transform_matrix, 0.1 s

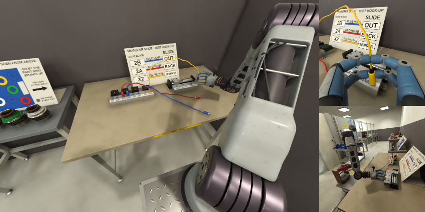R 887 -316 114, 88 44 -18, 45 -89 5, 0, tips 19 -6 128, 18 4 128, -18 12 128, -18 -13 128. Base. Head -17 46. Camera 284 166 532, 67 -21 -72, -30 -95 0
matrix: 0.135 0.452 0.882 0.887 0.127 -0.890 0.437 -0.316 0.983 0.053 -0.178 0.114; gripper: 0.000; thumb: 0.019 -0.006 0.128; index: 0.018 0.004 0.128; middle: -0.018 0.012 0.128; ring: -0.018 -0.013 0.128
base: 0.000 0.000 0.000
head: -0.302 0.800

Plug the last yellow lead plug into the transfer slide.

matrix: 0.055 0.345 0.937 0.907 0.035 -0.938 0.344 -0.309 0.998 0.014 -0.064 0.112; thumb: 0.018 0.012 0.114; index: 0.018 -0.024 0.103; middle: -0.018 -0.018 0.106; ring: -0.018 0.018 0.105
head: -0.303 0.799
